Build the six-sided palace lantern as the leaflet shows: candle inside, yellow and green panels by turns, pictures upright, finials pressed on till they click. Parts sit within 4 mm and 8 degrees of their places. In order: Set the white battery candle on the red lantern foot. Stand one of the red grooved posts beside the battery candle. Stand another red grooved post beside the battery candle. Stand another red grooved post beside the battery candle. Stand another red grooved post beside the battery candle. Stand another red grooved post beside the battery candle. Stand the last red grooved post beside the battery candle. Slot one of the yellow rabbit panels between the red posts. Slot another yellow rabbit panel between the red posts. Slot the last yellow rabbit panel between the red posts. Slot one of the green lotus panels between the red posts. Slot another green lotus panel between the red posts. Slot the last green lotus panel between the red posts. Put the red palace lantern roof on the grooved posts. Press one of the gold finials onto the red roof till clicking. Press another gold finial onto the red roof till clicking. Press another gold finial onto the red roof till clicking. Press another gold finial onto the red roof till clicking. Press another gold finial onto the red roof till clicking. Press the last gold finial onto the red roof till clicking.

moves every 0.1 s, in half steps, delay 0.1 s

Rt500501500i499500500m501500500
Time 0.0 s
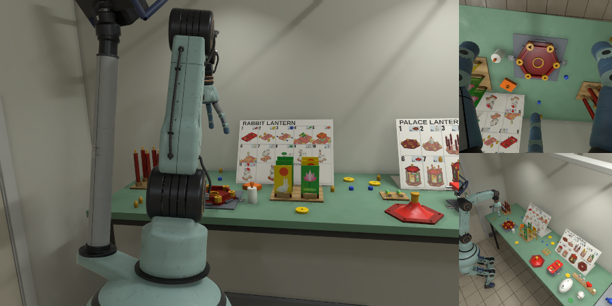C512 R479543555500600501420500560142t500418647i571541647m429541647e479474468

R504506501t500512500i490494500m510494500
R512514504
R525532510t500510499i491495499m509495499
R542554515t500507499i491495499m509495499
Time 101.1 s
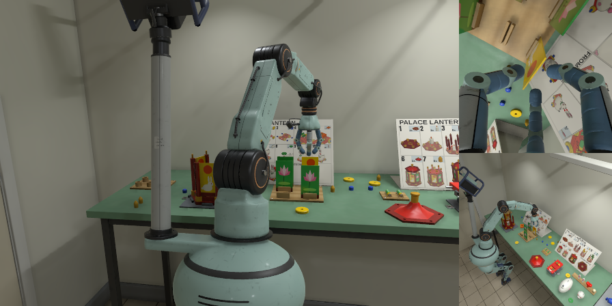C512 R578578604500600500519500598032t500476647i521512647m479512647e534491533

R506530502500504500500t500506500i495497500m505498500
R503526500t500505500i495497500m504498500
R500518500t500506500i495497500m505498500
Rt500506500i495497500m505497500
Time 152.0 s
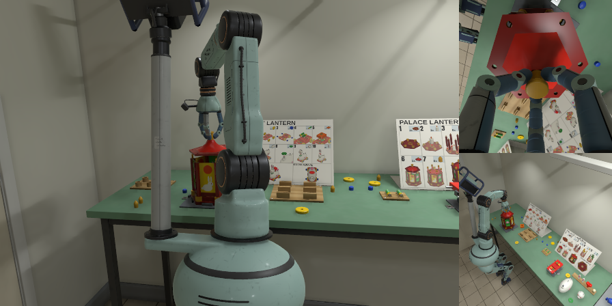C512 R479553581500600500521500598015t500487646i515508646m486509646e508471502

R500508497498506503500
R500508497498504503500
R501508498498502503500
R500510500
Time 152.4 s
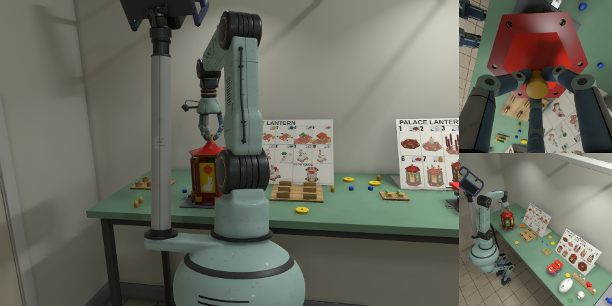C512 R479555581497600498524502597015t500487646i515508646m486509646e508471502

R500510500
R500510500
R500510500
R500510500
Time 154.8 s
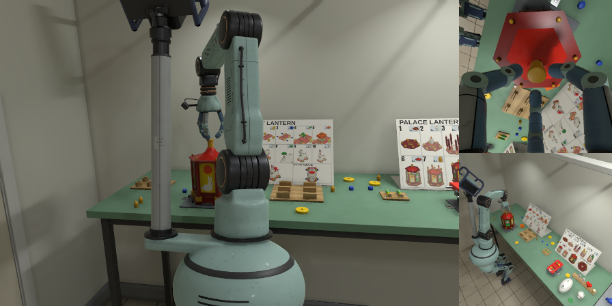C512 R479551581499600500525500597039t500473647i524514646m476514647e508471502

R499478502
R500490500
hold
R500498500
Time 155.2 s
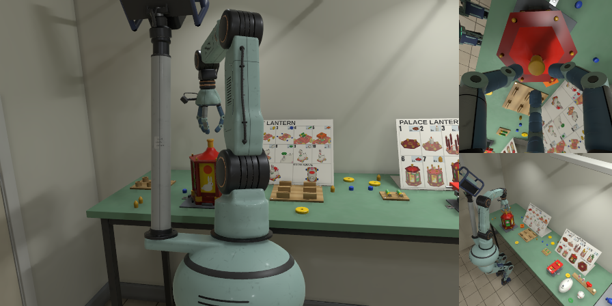C512 R479547581499600500525500597039t500473646i524514646m476514647e508471500

hold
hold
hold
B500498500
B501494500
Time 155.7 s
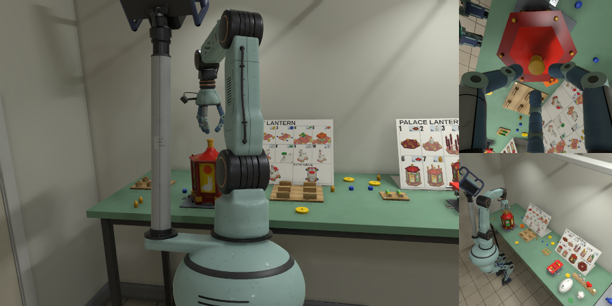C512 R479547581499600500525500597039t500473646i524514646m476514647e508471500

B501490500
B502486500
B502482500
B503478500
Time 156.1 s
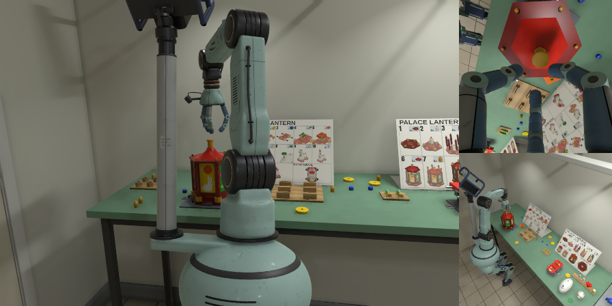C512 R484547580500600500525500597039t500473646i524514646m477514647e512471500

B503475500
B503471500
B504469500
B504467500
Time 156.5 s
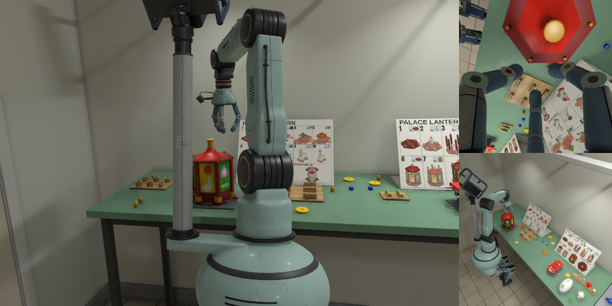C512 R496547579500600500525500597039t500473646i524514646m477514647e523471498

B504465500
B504463500
B505462499
B505463499
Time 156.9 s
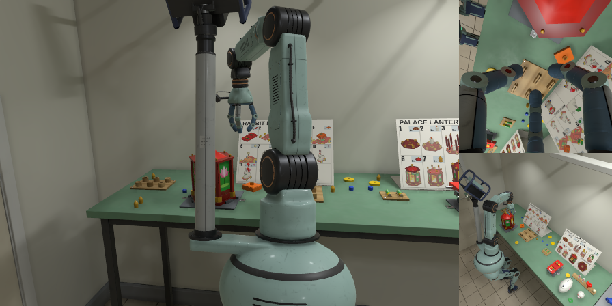C512 R511547577499600500525500597039t500473646i524514646m477514647e538471497

B505462500
B505462500
B504463500
B504466500
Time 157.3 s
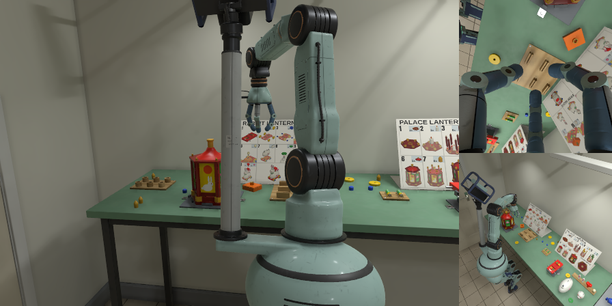C512 R528547575499600500525500597039t500473646i524514646m477514647e555471495

B504467500
B504470500
B503472500
B503475500
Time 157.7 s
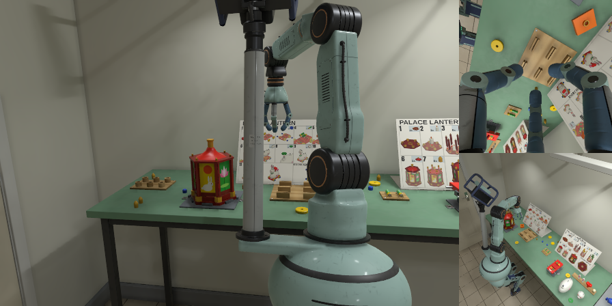C512 R544547573499600500525500597039t500473646i524514646m477514647e573471492

B503479500
B502482500
B502486500
B501490500
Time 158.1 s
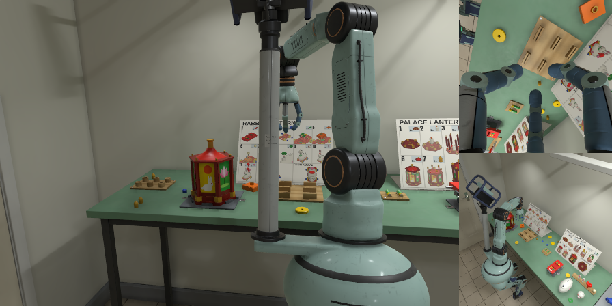C512 R552547572499600500525500597039t500473646i524514646m477514647e581471492

B500495500
hold
hold
hold
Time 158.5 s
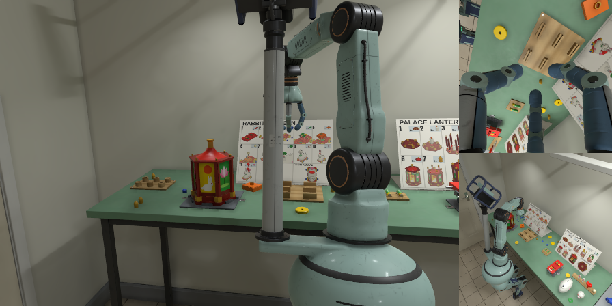C512 R553547572499600500525500597039t500473646i524514646m477514647e582471491

hold
hold
hold
R517510508500498500500
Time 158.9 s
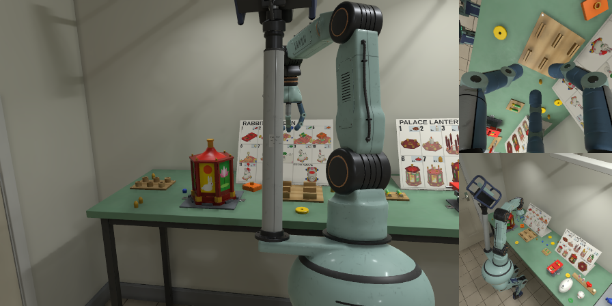C512 R553547572499600500525500597039t500473646i524514646m477514647e582471491

R535522517498496499500
R557532527500496497500
R576540536500494497500
R585544541501492496500
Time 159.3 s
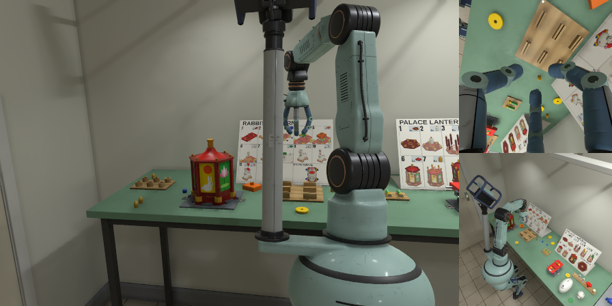C512 R562552576500600499522500598038t500473646i524514646m477514647e582471494

R589546545499490494500
R589546545499490494500
R588546544501492496500
R588546544501492496500
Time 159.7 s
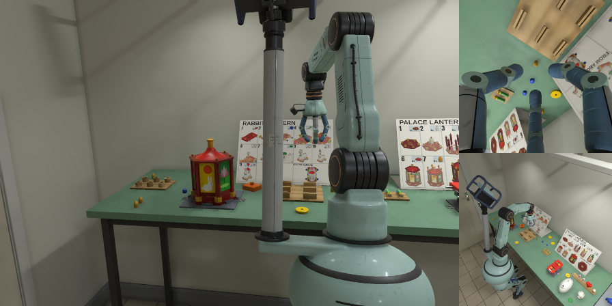C512 R584564587503600499515501599038t500473646i524514646m477514647e583475505

R586544542501492496500
R586544542502492494500
R588546544502492494500
R588546544499492494500
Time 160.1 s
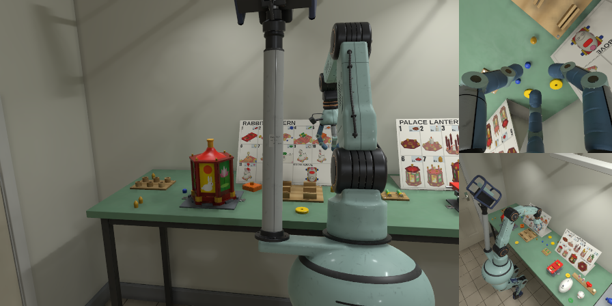C512 R603573596506600499509501600038t500473646i524514646m477514647e588481516

R589546545499490494500
R585544544502490494500
R586546542502492494500
R586548542501492496500
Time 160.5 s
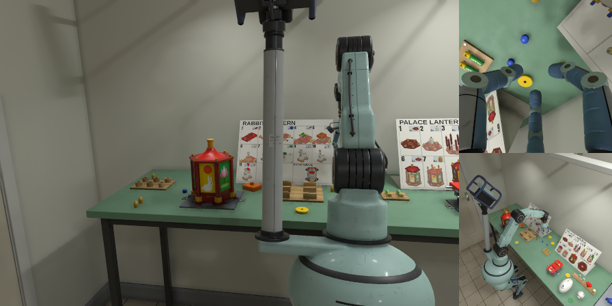C512 R620582604509600499503501600038t500473646i524514646m477514647e593487525

R586548542501492496500
R588548544502492494500
R588548544502492494500
R585548544502492494500
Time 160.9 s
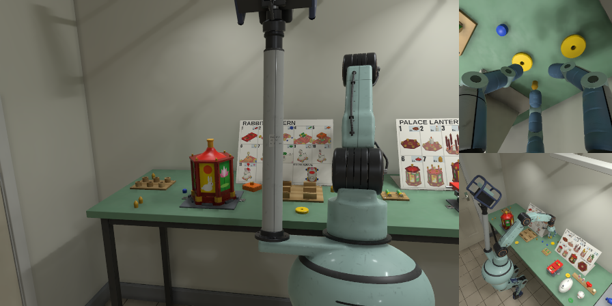C512 R640592613512599499497501600038t500473646i524514646m477514647e602499536

R579548542502492497500
R565542533502494497500
R551536525502494497500
R530524516502496497500
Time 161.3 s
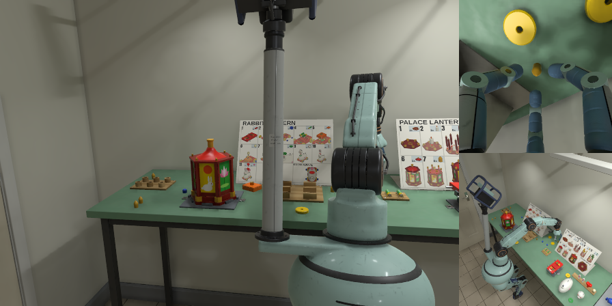C512 R656602621514599500492501600038t500473646i524514646m477514647e611515545

R514514508
hold
hold
R499500502
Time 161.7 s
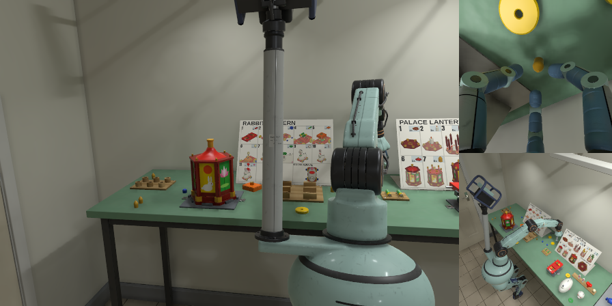C512 R659605622515599501490500600038t500473646i524514646m477514647e613520546

hold
Rt500505500i496498500m505497500
R498508499
R496516499t500505500i496498500m505497500
R496526499t500505500i496498500m505497500
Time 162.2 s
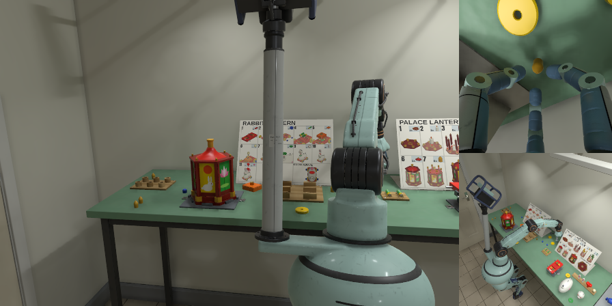C512 R659606622515599502490500600030t500478646i521512647m480511647e613520546

R496530499498500499500t500505500i496498500m505497500
R498524499t500505500i496498500m505497500
R500516500t500505500i496497500m505497500
R500508500t500505500i496497500m505497499
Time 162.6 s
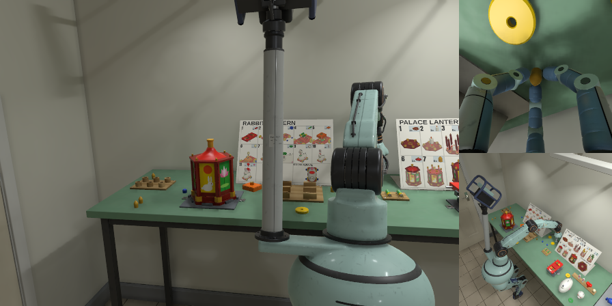C512 R658611622515599501490501600019t500484646i517510647m486508647e613522548

Rt500505500i496497500m505497499
Rt500504498i494497497m506496497
Rt500513492i482490489m518489488
R500500500t500522486i472484479m528484478
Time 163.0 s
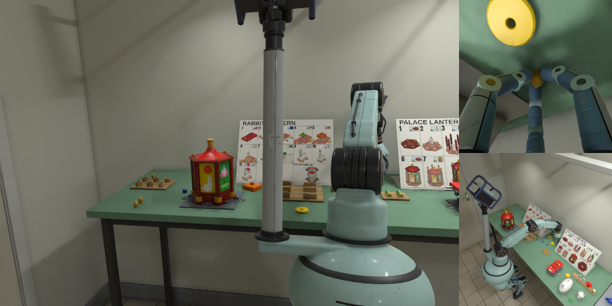C512 R658612622515599501490501600013t500487647i514508647m488507647e613522548

Rt500524484i470483476m531483474
R497492498t500523485m530483475
R493484492m529484476
R480472474500504500500
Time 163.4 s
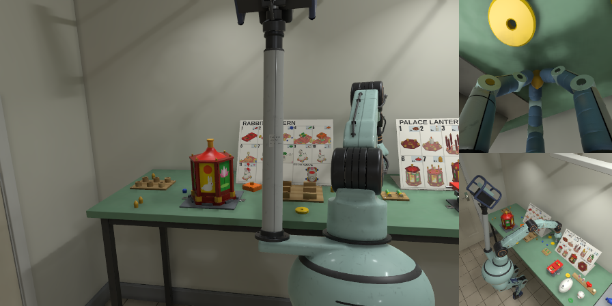C512 R658611622515599501490501600009t500489645i513508646m490506645e613521547

R463462456500508500500t500522486
R444454441500510500500
R433456433499512502500
R426458432499514502500
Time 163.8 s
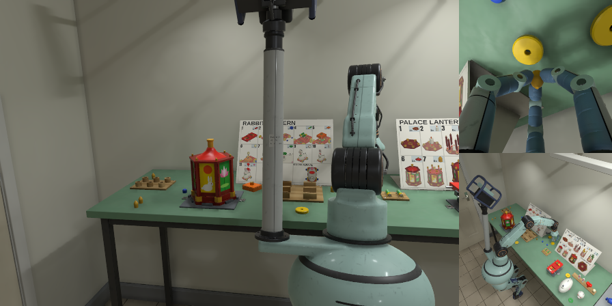C512 R647602610516599501497500600009t500489645i513508646m490506645e606503538

R422460434499514502500
R421464435498514503500
R420466440498514503500
R416468445499514502500
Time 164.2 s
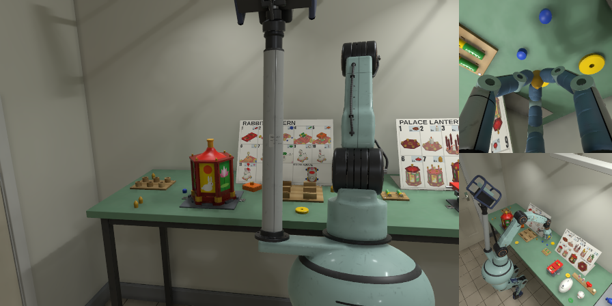C512 R632595598515599499506500600009t500489645i513508646m490506645e598491529

R411466445499514502500
R410468450498514503500
R407468453498516503500
R409470457499516502500
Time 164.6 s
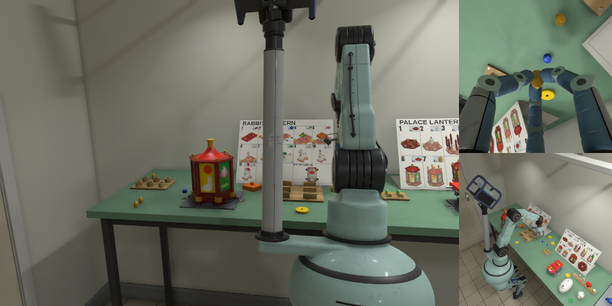C512 R612588586514599498517500599009t500489645i513508646m490506645e590481517

R407470460499516502500
R402470463499516502500
R400472465499514502500
R399472469499514504500
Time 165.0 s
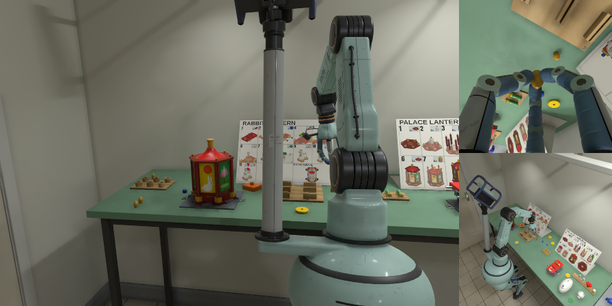C512 R591581578513599497528499596009t500489645i513508646m490506645e584476506

R400472475499516504500
R396472480499516502500
R395474481499516502500
R394476486500516503500
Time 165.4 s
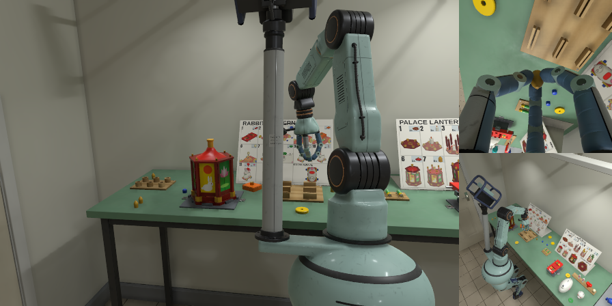C512 R569575572512599496539499592009t500489645i513508646m490506645e581473501

R396476490500514503500
R392476494499514504500i470482476m529485477
R393476497499516504500
R392478502499516502500
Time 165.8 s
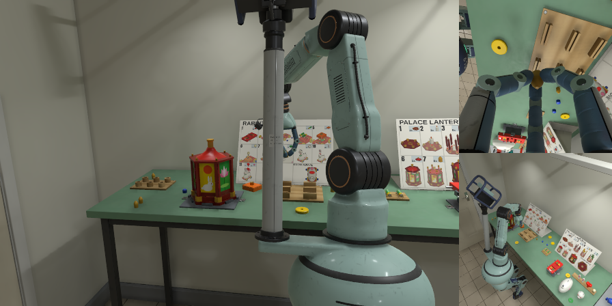C512 R546570570510599495549500587009t500489645i513507646m490506645e577474502

R394478506499514502500
R393480510500514503500
R393482513500514503500
R396484515500514503500
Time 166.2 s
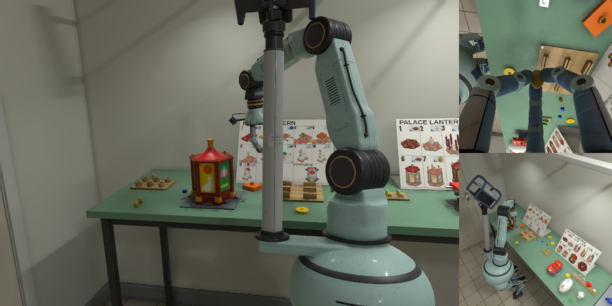C512 R523565571509599494558500581009t500489645i513507646m490506645e568477508

R398486519502514501500
R414490522502512501500
R430496521500508503500
R453500514500506503500
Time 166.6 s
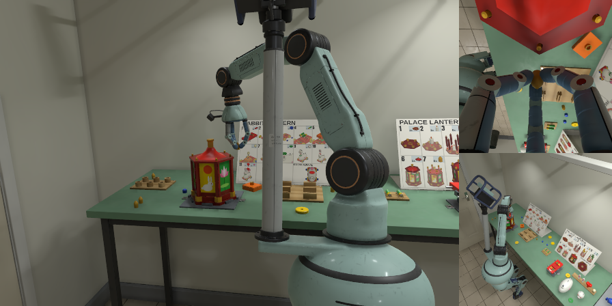C512 R503562576508599493566500575009t500489645i513507646m490506645e556483516

R478502508
R493502502
hold
hold
hold
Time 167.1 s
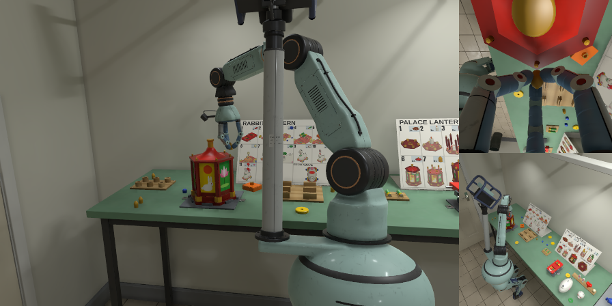C512 R498563577507600493567500574009t500489645i513507646m490506645e552486519

R500502500
R497506500
R496508499
R496508499
R497508498
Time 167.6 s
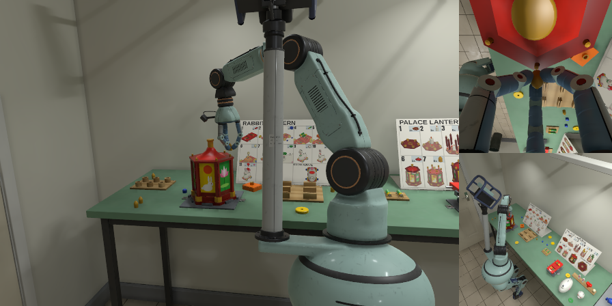C512 R498564577507600493567500574009t500489645i513507646m490506645e552487519

R498510499
R498510499
R500510500
R500510500
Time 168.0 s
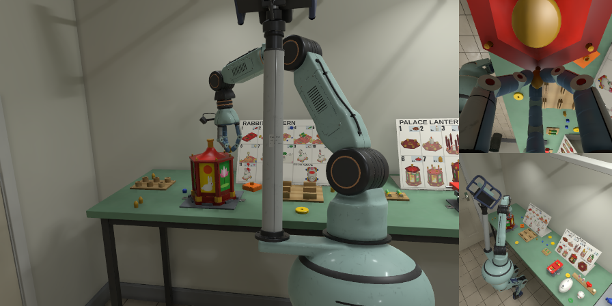C512 R497566577507600493567500574009t500489645i513507646m490506645e551487519

R500510500
R500510500
R500510500
R500510500
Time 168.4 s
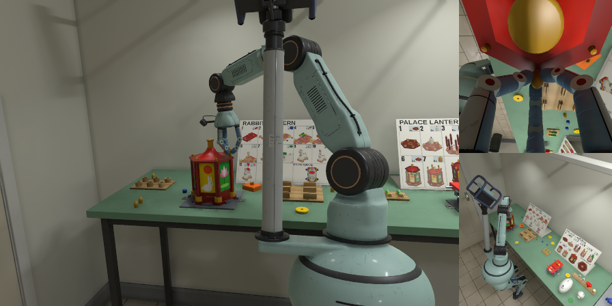C512 R497568577507600493567500574009t500489645i513507646m490506645e551487519

R500510500
R500510500
R500510500
R500514500i470482475m529485478
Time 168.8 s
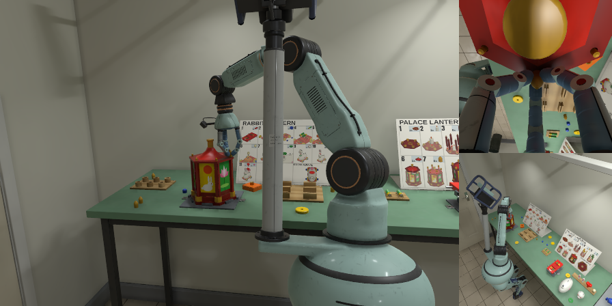C512 R497570577507600494567500574009t500489645i513507645m490506645e551487520

R500518500
R500518500
hold
Ri471484478m529484477
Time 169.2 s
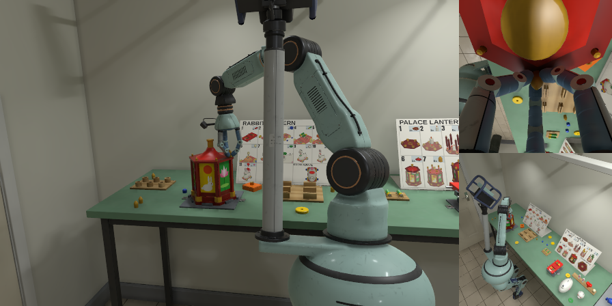C512 R497570577506600494567500574009t500489645i513507645m490505645e551487520

hold
hold
R500512500t500512494i484491491m516491491
R500508500t500501500i499500500m501500500
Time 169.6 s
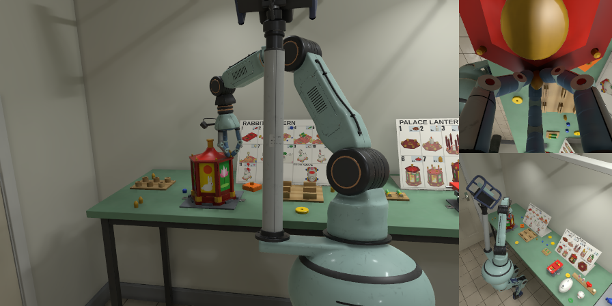C512 R497570577506600494567500574009t500489645i513507645m490505645e551487520

Rt500498500i502501500m499501500
R498508499t500496500i503502500m497502500
Rt500489500i509505501m490507500
R500502500t500486501i513507502m487508501
